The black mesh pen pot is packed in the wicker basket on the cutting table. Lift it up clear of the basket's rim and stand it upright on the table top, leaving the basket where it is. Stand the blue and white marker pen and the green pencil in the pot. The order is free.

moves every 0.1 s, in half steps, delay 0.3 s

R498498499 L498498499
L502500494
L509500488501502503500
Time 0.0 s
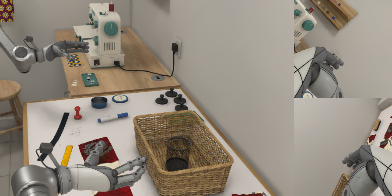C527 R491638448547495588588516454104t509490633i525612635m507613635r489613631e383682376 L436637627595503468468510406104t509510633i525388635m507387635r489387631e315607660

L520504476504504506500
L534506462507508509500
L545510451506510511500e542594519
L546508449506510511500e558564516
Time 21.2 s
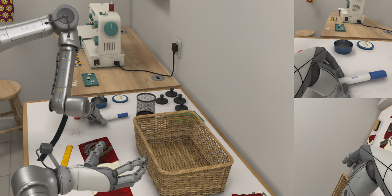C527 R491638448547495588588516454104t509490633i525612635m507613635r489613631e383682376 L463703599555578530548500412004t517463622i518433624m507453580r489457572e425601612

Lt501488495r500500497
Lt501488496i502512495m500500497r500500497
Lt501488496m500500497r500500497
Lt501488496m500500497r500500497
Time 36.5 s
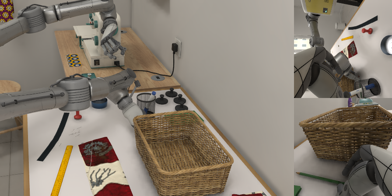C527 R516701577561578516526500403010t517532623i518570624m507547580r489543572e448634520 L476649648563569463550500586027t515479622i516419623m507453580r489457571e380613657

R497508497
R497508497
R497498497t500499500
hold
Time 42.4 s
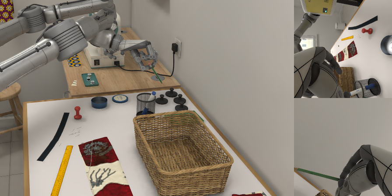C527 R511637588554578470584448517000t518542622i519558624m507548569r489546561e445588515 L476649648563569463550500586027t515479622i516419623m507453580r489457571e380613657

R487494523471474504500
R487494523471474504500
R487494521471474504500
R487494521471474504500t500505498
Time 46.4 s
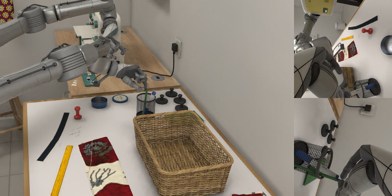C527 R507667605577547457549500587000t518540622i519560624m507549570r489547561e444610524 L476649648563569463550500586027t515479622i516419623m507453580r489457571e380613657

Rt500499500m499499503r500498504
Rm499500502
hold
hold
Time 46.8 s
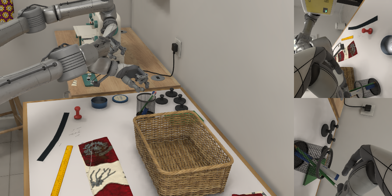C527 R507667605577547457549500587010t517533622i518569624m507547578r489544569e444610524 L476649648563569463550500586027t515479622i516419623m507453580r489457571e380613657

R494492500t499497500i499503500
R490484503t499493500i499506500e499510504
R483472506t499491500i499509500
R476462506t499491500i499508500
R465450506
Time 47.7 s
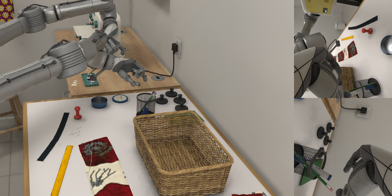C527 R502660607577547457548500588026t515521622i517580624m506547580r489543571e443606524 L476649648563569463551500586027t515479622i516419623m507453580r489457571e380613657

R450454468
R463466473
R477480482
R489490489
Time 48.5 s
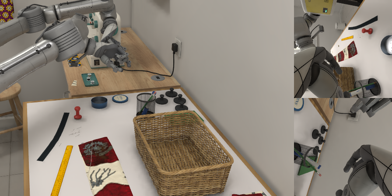C527 R486644600577547458548500588028t515520622i517581624m506547580r489543571e443589517 L476649648563569463551500586027t515479622i516419623m507453580r489457571e380613657

hold
hold
hold
hold
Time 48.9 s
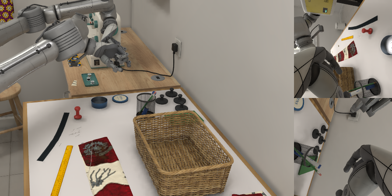C527 R486644600577547457548500587028t515520622i517581624m506547580r489543571e443589517 L476649648563569463550500586027t515479622i516419623m507453580r489457571e380613657

hold
hold
hold
hold
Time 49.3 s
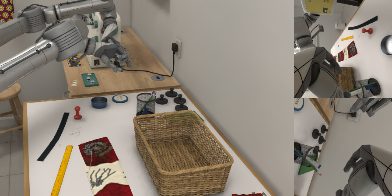C527 R486644600577547457549500587028t515520622i517581624m506547580r489543571e443589517 L476649648563569463550500586027t515479622i516419623m507453580r489457571e380613657

done
